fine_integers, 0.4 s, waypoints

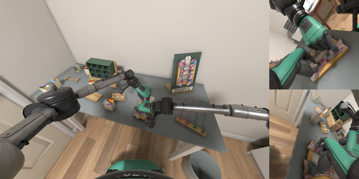R 394 -52 13, 3 -2 -100, 60 80 1, 35, tips 15 12 111, 15 82 112, 7 43 75, -10 40 66, -21 39 59. L 500 -72 33, 14 -18 -97, 56 83 -7, 1, tips 16 -35 124, 16 -57 125, 6 -45 63, -10 -43 56, -22 -42 51. Base. Head 0 41. Camera 119 0 538, 69 0 -72, 0 -100 0
39428,-5164,1323,9896,29438,-100,3508,1521,1227,11077,1531,8155,11175,663,4316,7469,-958,3989,6558,-2113,3886,5926,49976,-7181,3335,8510,28271,-1957,60,1608,-3545,12370,1621,-5708,12491,640,-4503,6291,-1022,-4303,5569,-2188,-4162,5090,0,0,0,-1,7201

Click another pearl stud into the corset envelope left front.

39309,-5392,510,9904,29510,-274,3416,1583,1240,11112,1508,8084,11377,661,4316,7479,-965,4000,6526,-2088,3889,5932,49984,-7323,2972,8519,28289,-1963,0,1673,-4536,12074,1800,-4716,12191,636,-4508,6287,-1056,-4249,5620,-2145,-4161,5093,-7,-1,-1,-6,7194
